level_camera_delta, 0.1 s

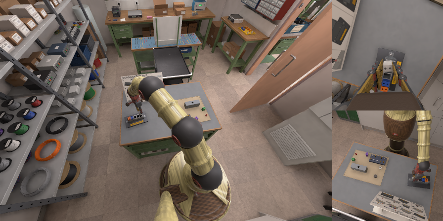R -244 908 568, 1 100 0, 57 -1 -82, 29. Base. Camera 1027, 0 85 53, 100 -1 0

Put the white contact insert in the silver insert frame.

R462496477500520501489 B500500500
